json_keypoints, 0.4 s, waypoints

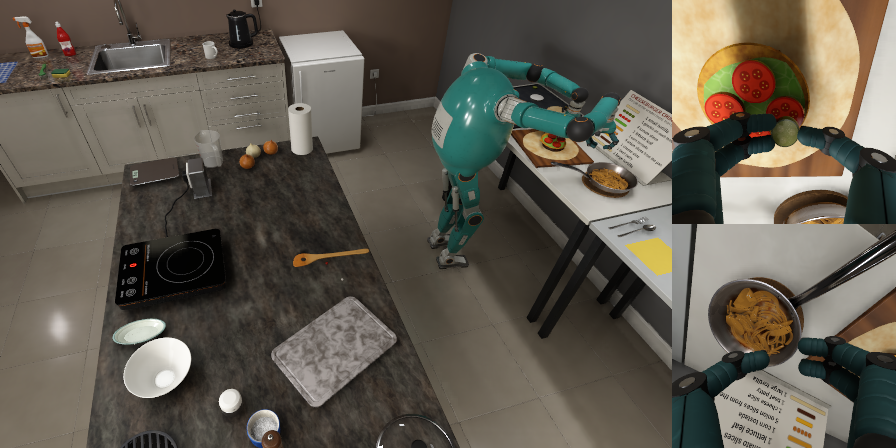R 409 -377 1051, 20 -6 -98, -61 77 -17, 26, tips 0 -22 129, 12 21 131, -12 21 131. L 428 -107 942, 2 1 -100, 100 -8 2, 20, tips 0 21 130, 12 -15 131, -12 -16 131. Base. Camera -1049 -1829 2151, 11 71 -69, 99 -16 0
{"right": {"points": [385.5, -369.7, 1168.5, 423.4, -394.9, 1055.1, 395.4, -359.5, 1047.1], "thumb": [0.0, -22.1, 129.3], "index": [11.5, 20.6, 130.5], "middle": [-11.5, 20.9, 130.7]}, "left": {"points": [425.6, -108.2, 1062.3, 448.1, -108.3, 942.8, 408.7, -105.2, 941.9], "thumb": [0.0, 21.2, 129.6], "index": [11.5, -15.2, 130.8], "middle": [-11.5, -15.7, 130.9]}, "base": [0.0, 0.0, 0.000]}

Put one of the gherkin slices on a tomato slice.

{"right": {"points": [385.4, -369.9, 1168.6, 423.3, -395.1, 1055.2, 395.3, -359.6, 1047.2], "thumb": [0.0, -22.3, 129.3], "index": [11.5, 20.4, 130.0], "middle": [-11.5, 21.4, 130.7]}, "left": {"points": [426.0, -101.6, 1048.5, 441.1, -101.0, 928.8, 416.2, -99.1, 928.3], "thumb": [0.0, 18.2, 128.3], "index": [11.5, -12.7, 129.8], "middle": [-11.5, -14.0, 130.2]}, "base": [0.0, 0.2, 0.000]}
